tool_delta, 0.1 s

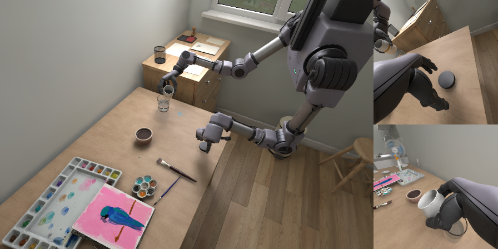R -60 728 975, 4 77 -64, -98 -8 -16, 53, tips 15 12 124, 23 79 125, 5 81 125, -12 43 56, -28 41 51. L 158 828 686, 0 100 1, 11 1 -99, 85, tips 15 3 124, 25 -97 125, 5 -97 125, -11 -40 66, -27 -38 59. Base. Camera 902, 5 71 70, 100 -7 0

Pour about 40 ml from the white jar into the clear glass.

R462504469494485504485t506544486i498478495m500477493r500500500l500500500 L491528481500500482499t500500500i500500500m500500500r500500500l500500499 B500500500
